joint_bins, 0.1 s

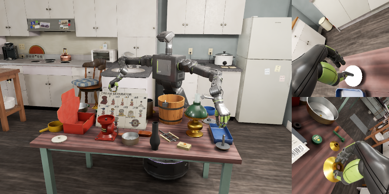R joints 76 78 -91 129 41 -87 103, 398 -375 177, 0 0 -100, 69 -72 0, 20, tips 15 28 124, 24 60 125, 6 64 124, -10 43 56, -22 42 51. L joints 59 76 -64 57 60 -54 46, 462 722 172, -1 1 -100, -56 -83 0, 18, tips 15 -31 124, 24 -63 126, 6 -64 125, -10 -40 66, -21 -39 60. Torso joints 432. Base. Camera 1724 1187 748, -72 -62 -30, -65 76 1

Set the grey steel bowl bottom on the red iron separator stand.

128 128 128 128 128 128 128 12 128 128 128 128 128 128 128 128 128 128 128 128 128 128 128 124 125 128 118 134 136 120 82 128 128 128 128 128 128 128 128 128 128 128 128 128 128 128 128 128 128 128
